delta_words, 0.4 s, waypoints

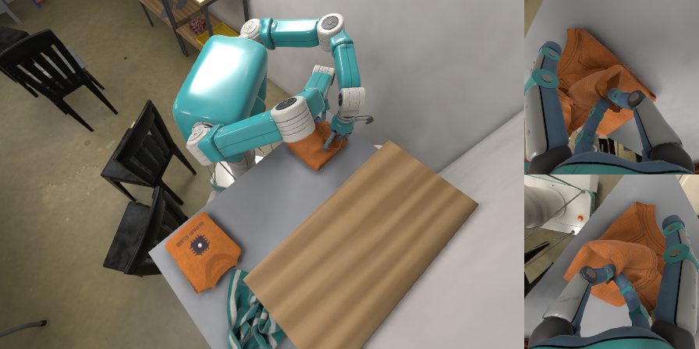R 161 843 643, 0 100 -1, 66 -1 -75, 0, tips 0 -1 122, 76 0 122, 0 12 121, -76 0 122. L 241 843 546, 0 100 -1, 66 -1 -75, 1, tips 0 3 123, 75 0 122, 0 -11 122, -76 0 122. Base. Camera 949, -6 90 42, 100 7 0

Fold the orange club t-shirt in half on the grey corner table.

R left 29 up 31 near 26 tipaway 0 open 1t500527476i501500500m500465469r499500500 L left 29 up 31 near 26 close 1t500473475i500500500m500536467r500500500 B500500500
